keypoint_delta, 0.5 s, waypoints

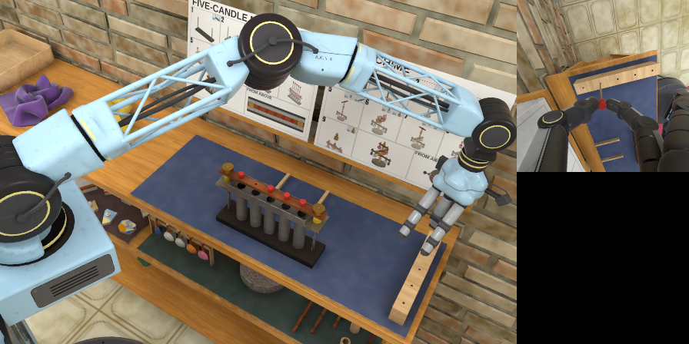R 441 890 759, -8 100 -4, -74 -9 -66, 9, tips 0 -18 175, 30 119 162, 0 14 177, -30 119 162. Camera 1078, 1 70 72, 100 -1 0

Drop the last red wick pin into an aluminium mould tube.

R500469500494499494507501506t500521491i500485510m500468483r500485510
